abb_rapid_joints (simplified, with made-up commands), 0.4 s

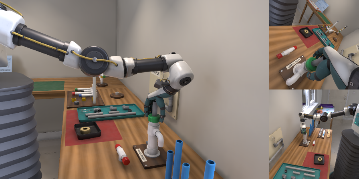R joints 58 30 34 51 -108 -106, 514 -426 989, 0 0 -100, 3 100 0, 62, tips 15 8 125, 21 86 126, 4 85 125, -13 86 122, -27 88 109. Torso joints 458. Base. Camera -86 -952 1313, 65 71 -26, 74 -67 3
MoveAbsJ [58.2,29.9,33.5,50.7,-107.8,-105.8], v10, fine, tool0;
g_MoveTo 62.4;
Set_thumb [15.3,8.1,124.5];
Set_index [21.1,85.6,125.8];
Set_middle [4.4,85.3,125.2];
Set_ring [-12.7,86.0,121.8];
Set_little [-27.5,87.9,109.1];
Set_torso [458.2];
Set_base [0.0,0.0,0.0];

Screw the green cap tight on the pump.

MoveAbsJ [55.3,30.5,38.5,52.9,-108.1,-102.7], v50, fine, tool0;
g_MoveTo 45.9;
Set_thumb [15.3,18.1,124.5];
Set_index [21.1,77.2,125.8];
Set_middle [4.4,75.3,125.2];
Set_ring [-12.6,76.0,121.7];
Set_little [-27.5,76.9,109.0];
Set_base [0.0,-0.1,0.0];
